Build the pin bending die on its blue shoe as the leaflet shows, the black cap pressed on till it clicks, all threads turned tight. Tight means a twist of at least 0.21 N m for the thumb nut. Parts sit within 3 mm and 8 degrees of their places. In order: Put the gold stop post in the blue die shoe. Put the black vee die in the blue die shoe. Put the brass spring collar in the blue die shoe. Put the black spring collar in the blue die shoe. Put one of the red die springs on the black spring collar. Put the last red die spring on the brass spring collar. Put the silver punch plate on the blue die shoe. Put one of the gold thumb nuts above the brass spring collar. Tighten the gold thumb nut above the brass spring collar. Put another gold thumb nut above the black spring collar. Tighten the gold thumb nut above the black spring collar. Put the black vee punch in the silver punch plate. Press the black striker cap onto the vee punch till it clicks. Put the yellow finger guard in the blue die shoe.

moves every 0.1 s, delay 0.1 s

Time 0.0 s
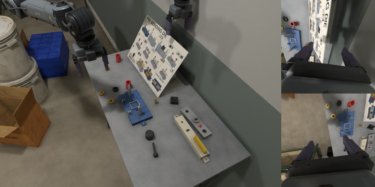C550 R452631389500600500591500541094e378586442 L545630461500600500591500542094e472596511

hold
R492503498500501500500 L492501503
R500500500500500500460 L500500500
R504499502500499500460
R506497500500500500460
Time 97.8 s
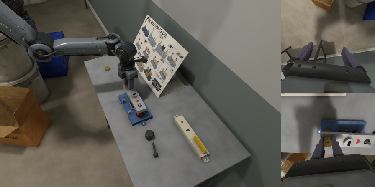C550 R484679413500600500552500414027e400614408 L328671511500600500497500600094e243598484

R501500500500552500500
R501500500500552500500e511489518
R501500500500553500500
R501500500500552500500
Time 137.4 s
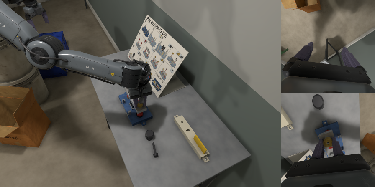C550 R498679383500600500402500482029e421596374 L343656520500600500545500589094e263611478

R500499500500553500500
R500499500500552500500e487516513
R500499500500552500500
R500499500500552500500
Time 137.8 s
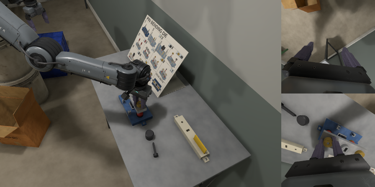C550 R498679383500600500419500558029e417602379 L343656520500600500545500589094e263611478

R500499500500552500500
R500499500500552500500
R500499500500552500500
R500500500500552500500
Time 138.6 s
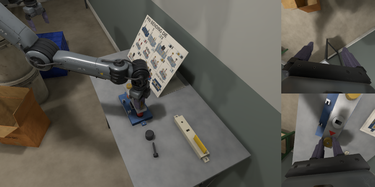C550 R498679383500600500561500579029e409609389 L343656520500600500545500589094e263611478

R500499500500552500500
R500499500500552500500
R500499500500552500500
R500499500500552500500
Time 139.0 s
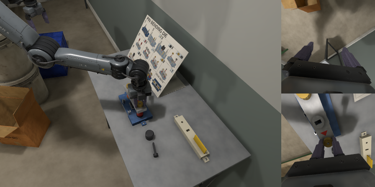C550 R498679383500600500599500512029e409610394 L343656520500600500545500589094e263611478

R500499500500552500500
R500499500500552500500
R500499500500552500500e509493508
R500499500500552500500
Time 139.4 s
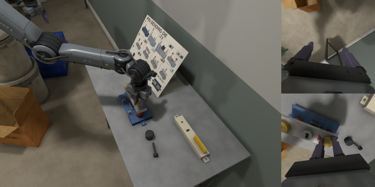C550 R498679383500600500578500437029e412608398 L343656520500600500545500589094e263611478

R500499500500552500500
R500499500500552500500
R500499499500552500500
R500499499500552500500e515486509
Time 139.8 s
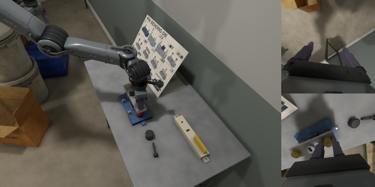C550 R498679383500600500509500400029e418603402 L343656520500600500545500589094e263611478

R500499499500552500500
R500499499500552500500
R500499499500549500510
R500499499500530500509
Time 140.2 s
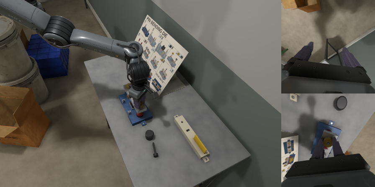C550 R498679383500600500435500424029e424596407 L343656520500600500545500589094e263611478

hold
R500500500500501500500
hold
hold
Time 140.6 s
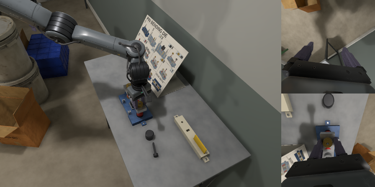C550 R497679383500600500417500444038e426594407 L343656520500600500545500589094e263611478

hold
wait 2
R500500500500478500500
R500500500500456500500
R500500499500448500500
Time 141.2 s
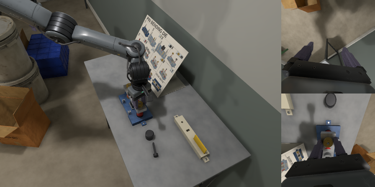C550 R498679383500600500425500433038e425595407 L343656520500600500545500589094e263611478

R500499499500448500500e485516491
R500500500500448500500
R499501501500448500500
R500500501501448500500
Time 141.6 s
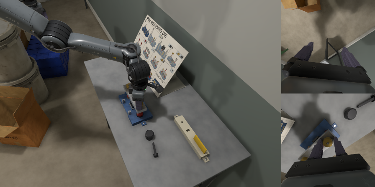C550 R498679383500600499495499400038e420601404 L343656520500600500545500589094e263611478

R500500500501448500500
R500500499500449500500
R500500500500449500500
R501500500501448500500
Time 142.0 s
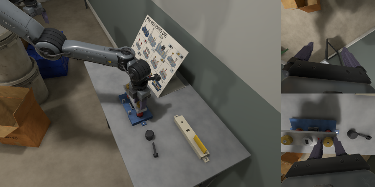C550 R497679383500600499568500427038e414606399 L343656520500600500545500589094e263611478

R501500499501448499500
R500500499501449499500
R499500501500449500500
R500500501500449500500
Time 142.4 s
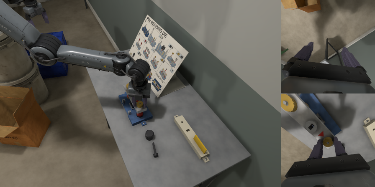C550 R498679383500600500600500498038e410609395 L343656520500600500545500589094e263611478

R501500500501449500500
R500500499501448500500
R500500500500448500500
R500500500500449500500e503497488
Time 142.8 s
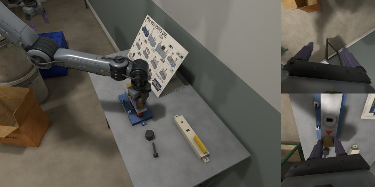C550 R498679383500600500571500570038e408610391 L343656520500600500545500589094e263611478

R500500500500449500500
R500500499500449500500
R500500501501449500500
R500499500501448500500
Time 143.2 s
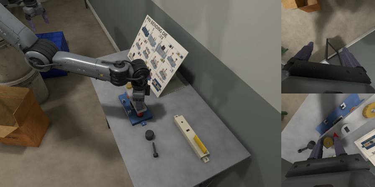C550 R498679383500600499500501600038e410608386 L343656520500600500545500589094e263611478

R501500500500448500500
R500500500500449501500
R500500500500449501500
R500500500500449500500
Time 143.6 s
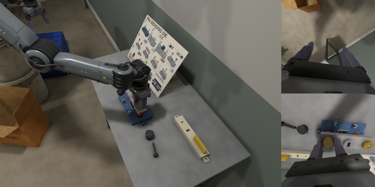C550 R498679383500600500428500570038e414604381 L343656520500600500545500589094e263611478

R500500500501448500500
R500500500501448500500
R500499499500449500500
R500499500500449500500
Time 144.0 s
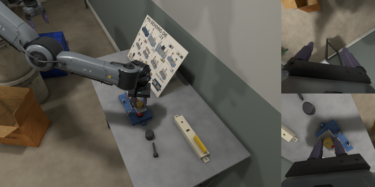C550 R498679383500600500400500497038e420598376 L343656520500600500545500589094e263611478

R500500500500448500500
R500500500500448500500
R500500500500449501500
R500500500500449500500
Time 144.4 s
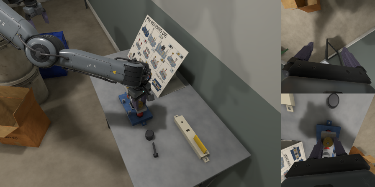C550 R497679383500600500432500427038e424592372 L343656520500600500545500589094e263611478

R500499500500448500500
R500500500500448500500e505494499
R501500500501448500500
R500500500500448500500
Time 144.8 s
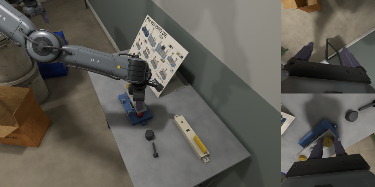C550 R498679383500600500505500400038e427588371 L343656520500600500545500589094e263611478

R500499500500448500500
R500500501500448500500
R500500500500452500500
R500500499500471500500
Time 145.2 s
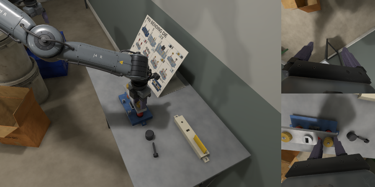C550 R498679383500600500575500434038e429585370 L343656520500600500545500589094e263611478

R500499500500490500500
R500500500
R500500500500500500481
R500500500
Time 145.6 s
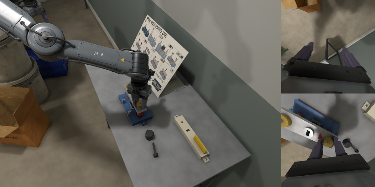C550 R498679383500600500590500456038e429584370 L343656520500600500545500589094e263611478

hold
hold
hold
hold
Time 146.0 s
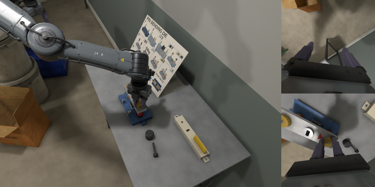C550 R498679383500600500590499456028e429584370 L343656520500600500545500589094e263611478

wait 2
R500500500500523500500
R500500500500545500500e496508502
R500500500500552500500
R500500500500552500500
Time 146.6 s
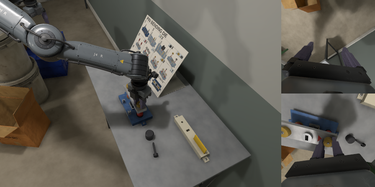C550 R498679383500600500570500428027e429585370 L343656520500600500545500589094e263611478

R500500500500552500500
R500500500500553500500
R500500500500552500500e493510503
R500500500500552500500
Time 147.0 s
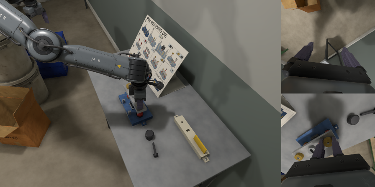C550 R498679383500600500497500400027e427588371 L343656520500600500545500589094e263611478

R500500500500553500500
R500500500500553500500
R500500500500553500500
R500500500500552500500e490513506
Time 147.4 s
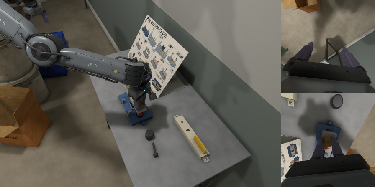C550 R498679383500600500426500433027e424593373 L343656520500600500545500589094e263611478

R500500500500552500500
R500500500500552500500
R500500500500553500500
R500500500500553500500
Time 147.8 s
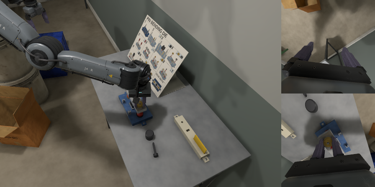C550 R498679383500600500400500506027e420598376 L343656520500600500545500589094e263611478

R500500500500552500500
R500500500500552500500
R500500500500552500500
R500500500500552500500
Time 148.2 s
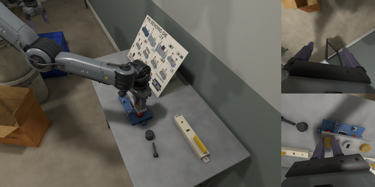C550 R498679383500600500435500576027e415603381 L343656520500600500545500589094e263611478

R500500500500552500500
R500500500500553500500
R500500500500553500500
R500500500500552500500
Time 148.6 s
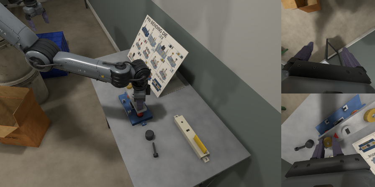C550 R498679383500600500510500599027e411608386 L343656520500600500545500589094e263611478

R500500500500552500500
R500500500500552500500
R500500500500552500500
R500500500500552500500
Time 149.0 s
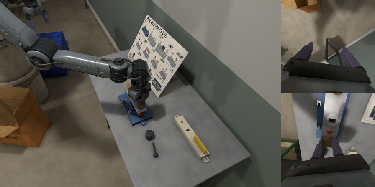C550 R498679383500600500578500562027e409610391 L343656520500600500545500589094e263611478

R500500500500552500500
R500500500500553500500
R500500500500553500500
R500500500500552500500
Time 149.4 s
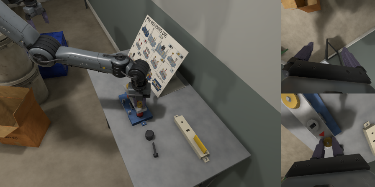C550 R498679383500600500599500486027e410609395 L343656520500600500545500589094e263611478

R500500500500552500500
R500500500500552500500
R500500500500552500500
R500500500500552500500
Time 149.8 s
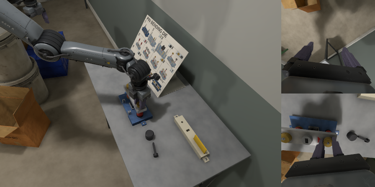C550 R498679383500600500559500419027e414606400 L343656520500600500545500589094e263611478

R500500500500552500500e514487510
R500500499500552500500
R500500499500552500500
R500500499500552500500
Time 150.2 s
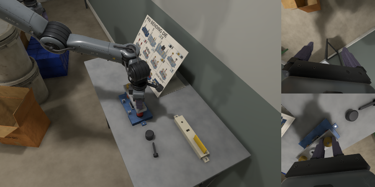C550 R498680383500600500483500402027e420600404 L343656520500600500545500589094e263611478

R500500499500552500500
R500500499500548500511
R500500499500530500500
R500500499500510500500
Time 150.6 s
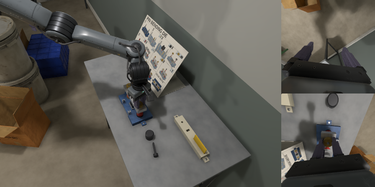C550 R498680383500600500418500442027e427593408 L343656520500600500545500589094e263611478

hold
hold
hold
hold
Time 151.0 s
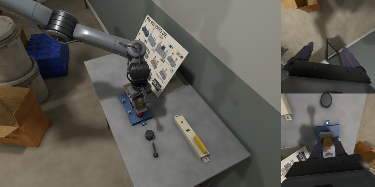C550 R498680383500600500414500450038e427593408 L343656520500600500545500589094e263611478

hold
R500500500500478500500
R500500500500455500500
R500500500500448500500e487515494
R500500500500448500500
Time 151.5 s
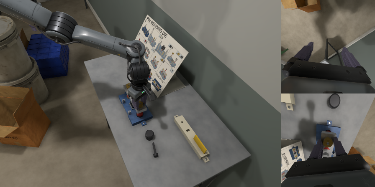C550 R498680383500600500435500424038e426595407 L343656520500600500545500589094e263611478

R500500500500447500500
R500500500501447500500
R500501500501447500500e483516489
R500501500500448500500
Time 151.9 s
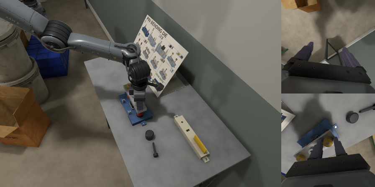C550 R498679383500600500510500401038e420601403 L343656520500600500545500589094e263611478

R499500501500448500500
R501500500501448499500
R500500499501448500500
R500500499500448500500
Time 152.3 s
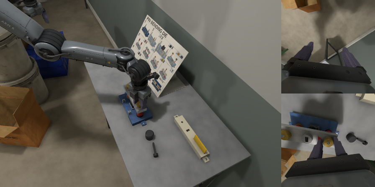C550 R498680383500600500579500438038e413607399 L343656520500600500545500589094e263611478

R501500500500448499500
R500500501501448500500
R499500500501448500500
R500500500501448500500
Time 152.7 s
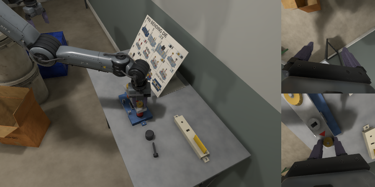C550 R498680383500600500599500514038e410609394 L343656520500600500545500589094e263611478

R500500500500448500500
R501500500500447500500
R501500500500448500500
R500500500501448500500
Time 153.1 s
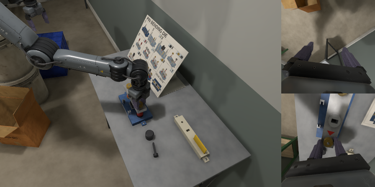C550 R498680383500600499558500581038e409610391 L343656520500600500545500589094e263611478

R500500500501448500500
R500500500500448500500
R500500500500448500500e510491486
R500500500500448500500
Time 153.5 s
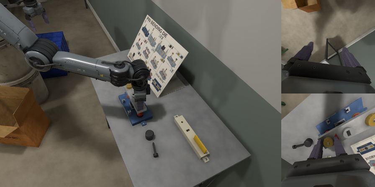C550 R498680383500600499482501598038e410608386 L343656520500600500545500589094e263611478

R500499500500448500500
R500500500501448501500
R500500500501448501500
R501499500500448500500
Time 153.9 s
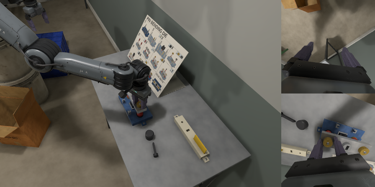C550 R497680383500600500416500555038e415603380 L343656520500600500545500589094e263610478

R500500500500447500500
R499500500500448500500
R500499500501448500500
R500500500501448501500
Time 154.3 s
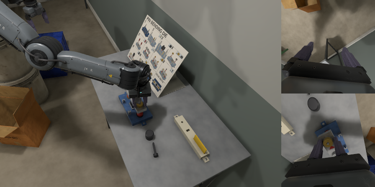C550 R498680383500600499403500478038e420597375 L343656520500600500545500589094e263610478

R501500500500448500500
R500500500500447500500e506493496
R499500500500448500500
R500500500500448500500
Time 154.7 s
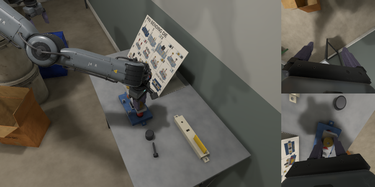C550 R498680383500600500449500414038e425592372 L343656520500600500545500589094e263611478

R501499500500448500500
R501499500500447500500
R500500500501447500500
R500500500500448500500
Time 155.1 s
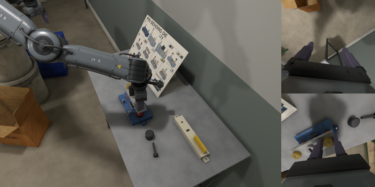C550 R498680383500600500526499404038e427588371 L343656520500600500545500589094e263611478

R500500500500448500500
R500500500500451500500
R500500500500469500500
hold
